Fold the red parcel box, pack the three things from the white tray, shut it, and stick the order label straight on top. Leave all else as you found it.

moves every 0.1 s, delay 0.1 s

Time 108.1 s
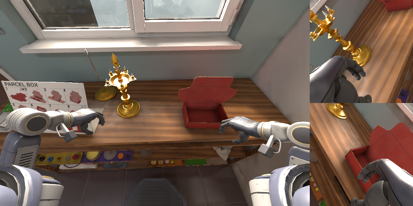C550 R580623301500600500451500587042t515518624i523575625m506575625r490541566l479539560e587623224 L431622313500600500449500414042t515482624i524425625m507425626r490460566l479461559e390615233 E500550

B502569501
B502570502
B501572502
B501573501
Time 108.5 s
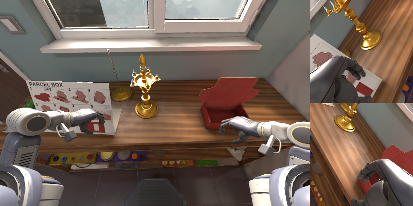C550 R580623301500600500451500587042t515518624i523575625m506575625r490541566l479539560e587622223 L431622313500600500449500414042t515482624i524425625m507425626r490460566l479461559e389615233 E500550

B501573501
B501573502
B502573502
B502572501
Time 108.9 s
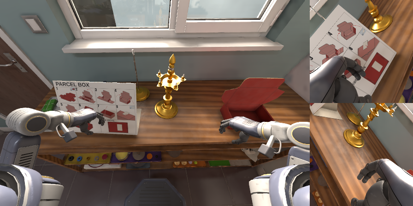C550 R580622301500600500451500587042t515518624i523575625m506575625r490541566l479539560e587623224 L431622313500600500449500414042t515482624i524425625m507425626r490460566l479461559e389615233 E500550

B501572501
B501572501
L500499498 B501571502
B501569502
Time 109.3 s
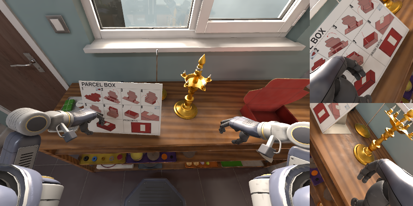C550 R580623301500600500451500587042t515518624i523575625m506575625r490541566l479539560e591623223 L431622313500600500449500414042t515482624i524425625m507425626r490460566l479461559e393615233 E500550

B501567501
B502566501
B502564501
B501562501
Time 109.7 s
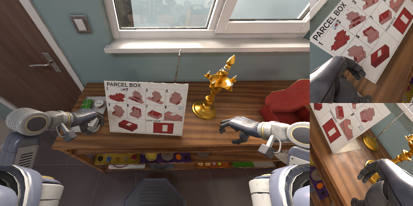C550 R580622301500600500451500587042t515518624i523575625m506575625r490541566l479539560e588623224 L431622313500600500449500414042t515482624i524425625m507425626r490460566l479461559e390615233 E500550

B501560501
B501557502
B501554501
B501551501
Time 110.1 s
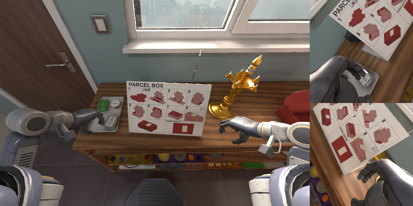C550 R580622301500600500451500587042t515518624i523575625m506575625r490541566l479539560e592623223 L431622313500600500449500414042t515482624i524425625m507425626r490460566l479461559e394615233 E500550

B501547501
B501544501
B501541501
B500537501
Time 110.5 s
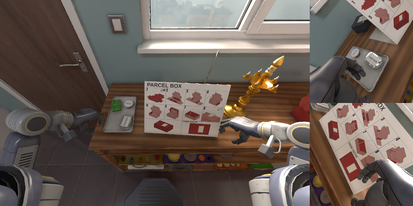C550 R580622301500600500451500587042t515518624i523575625m506575625r490541566l479539560e589623224 L431622313500600500449500414042t515482624i524425625m507425626r490460566l479461559e392615233 E500550

B500533501
B501529500
B501525500
B500522500
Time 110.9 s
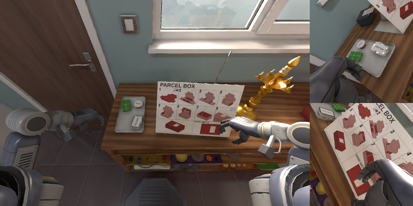C550 R580622301500600500451500587042t515518624i523575625m506575625r490541566l479539560e591623224 L431622313500600500449500414042t515482624i524425625m507425626r490460566l479461559e393616233 E500550

B500518501
B500513501
B500508500
B500504500
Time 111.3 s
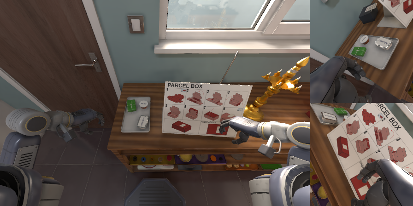C550 R580622301500600500451500587042t515518624i523575625m506575625r490541566l479539560e592623223 L431622313500600500449500414042t515482624i524425625m507425626r490460566l479461559e394615233 E500550

hold
hold
hold
hold
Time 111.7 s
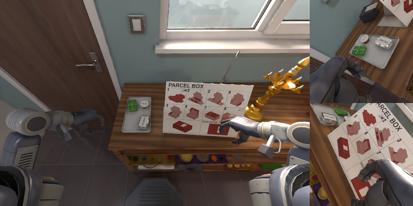C550 R580623301500600500451500587042t515518624i523575625m506575625r490541566l479539560e591623223 L431622313500600500449500414042t515482624i524425625m507425626r490460566l479461559e393615233 E500550

R496500499t500499500i500501500m500501500 L501500502500501500500i500499500m500499500
R478501502500504500500t500491500i500510500m500510500 L509502518500508500500t500509500i500491500m500491500
R459502505500507500500t500482500i500518500m500518500 L518505536500515500500t500517500i500482500m500483500
R450503507500508500500t500476500i500524500m500523500 L521507544500518500500t500521500i500480500m500480500
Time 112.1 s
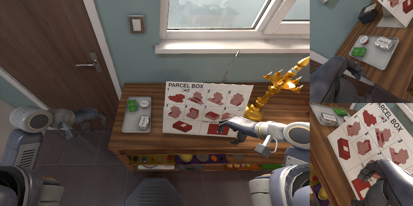C550 R573623302500600500455500589054t515513624i523582626m506582625r490541566l479539560e588625226 L433623319500600500442500419052t515487624i524419625m507419626r490460566l479461559e390613244 E500550

R449503507500508500500t500479499i500518500m500521500 L521507545501518500500t500514500
R450503506501508500500e491508520 L522506544501518500500e497484550
R451503505501508500500i500504499e493506525 L522505543501518500500e501482550
R452503505500508500500 L522505542501518499500e507483548
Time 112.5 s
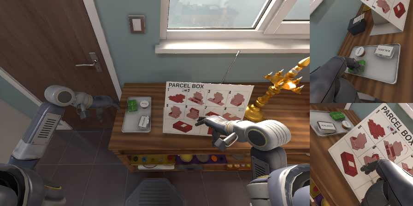C550 R551625305501600500466500594096t515489623i523602625m506606625r490541566l479539560e584629235 L444626338500600499421499438086t515504625i524403625m507403626r490460566l479461559e389605266 E500550

R452503505500508500500t500499500e497501539 L521506542501517499500
R454503505500508501500e506494547 L520506541501517500500
R456503505500507501500e508487556 L519505539501516500500
R457503506501507500500e500483563 L519505538501516500500
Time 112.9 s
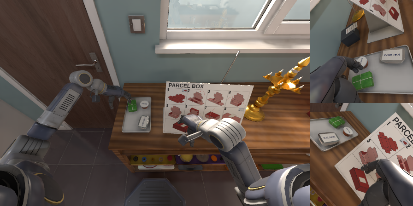C550 R532626307501600499476501597096t515488623i523606624m506606625r490541566l479539560e584629250 L452629355500600499409500459087t515504625i524403625m507402626r490460566l479461559e394600282 E500550

R455503505501507500500e488481564 L519505539501516500500
R453502506500508501500e472486556 L516504531501513500500
R451502506500508501500e458491545 L508501515
R450503508500508501500e453492536 L501500502501501500500
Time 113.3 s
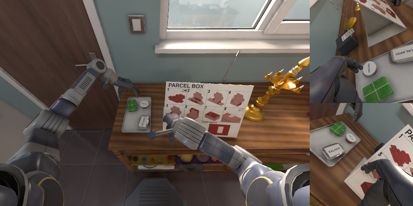C550 R510628311501600499489501599096t515488623i523606624m506606625r490541566l479539560e573621281 L461631371500600499402500482087t515504625i524403625m507402626r490460566l479461559e407591299 E500550

R452503514501509500500e455490530
R458504523501509500500e462487525
R467504534501509501500
R475504542500509501500
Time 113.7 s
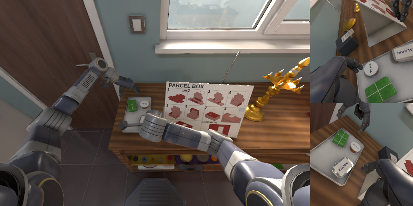C550 R490630321501600500504500600096t515488623i523606624m506606625r490541566l479539560e556615293 L461631372500600500402500482087t515504625i524403625m507402626r490460566l479461559e408591300 E500550

R480504545500509501500
R486503536501507501500
R494501518
hold
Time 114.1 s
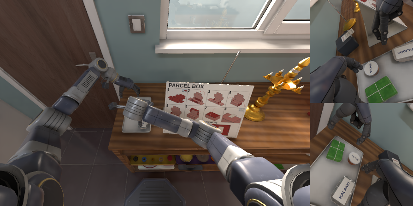C550 R482631337501600499516500599096t515488623i523606624m506606625r490541566l479539560e549610297 L461631372500600500402500482087t515504625i524403625m507402626r490460566l479461559e408591299 E500550

hold
hold
hold
hold
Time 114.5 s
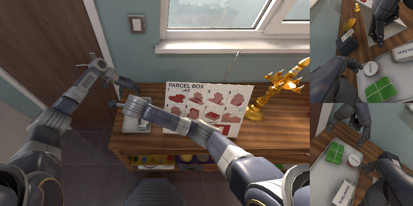C550 R482631338500600500516500599096t515488623i523606624m506606625r490541566l479539560e549611297 L461631372500600500402500482087t515504625i524403625m507402626r490460566l479461559e408591299 E500550

R501500500
hold
hold
R501510499500501500500t500503501i500498501m500497500e503502499 L501510499t500497500i500503500m500503500
R501522500500502500500t500507502i500497501l500500499e504506495 L501521499t500489500i500511500m500511500
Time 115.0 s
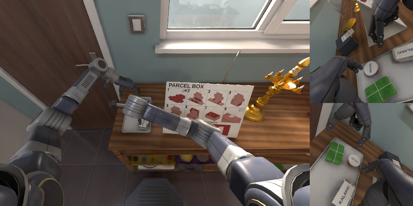C550 R482631338500600500515500599096t515488623i523606624m506606625r490541566l479539560e549611297 L461631372500600500402500482087t515504625i524403625m507402626r490460566l479461559e408591299 E500550

R501526501t500502501i500498501l501500500 L501525498t500491501i499504501m500504500
R501526500500501500500 L500524499t500500499i500501500m500501500
R501525499 L501525499t500498500i500503500m500503500
R501525499500501500500 L501524499i500502499
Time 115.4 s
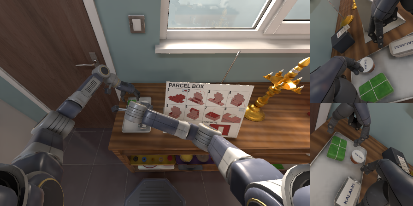C550 R482644338501600500518500598096t515491624i523602626m506603625r490541566l479539560e551615293 L461643372500600500402500482073t515497625i524409626m507408626r490460566l479461559e410597298 E500550

R501526499 L501524498i500503500
R500524499 L501523499t501488500i500504500m500505499r500500499l500500499
R500514499 L501514499t501474497i499512500m499512498r500500497l500500498
Lt500499500i500501500m500501500r500500501l500500501
